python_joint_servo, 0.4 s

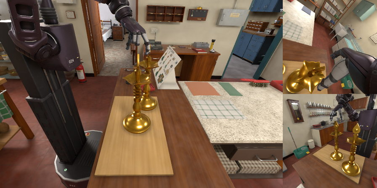R joints 147 28 -129 106 98 -73 89, 499 -120 1253, -1 0 -100, 91 -42 -1, 81, tips 12 -9 104, 17 90 104, 6 89 105, -8 33 52, -18 33 47. Torso joints 735. Base. Camera 591 -657 1395, -10 83 -55, 99 15 3
arm.servo_j([2.568, 0.493, -2.247, 1.852, 1.716, -1.274, 1.557])
arm.gripper.move(0.081)
arm.move_thumb(0.012, -0.009, 0.104)
arm.move_index(0.017, 0.090, 0.104)
arm.move_middle(0.006, 0.089, 0.105)
arm.move_ring(-0.008, 0.033, 0.052)
arm.move_little(-0.018, 0.033, 0.047)
torso.move(0.735)
base.move(0.000, 0.000, 0.000)

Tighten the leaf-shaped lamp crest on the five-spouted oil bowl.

arm.servo_j([2.741, 0.711, -2.167, 2.106, 1.789, -1.267, 1.344])
arm.move_thumb(0.012, -0.010, 0.104)
arm.move_index(0.020, 0.089, 0.104)
arm.move_middle(0.006, 0.090, 0.105)
arm.move_ring(-0.008, 0.034, 0.055)
arm.move_little(-0.018, 0.033, 0.048)
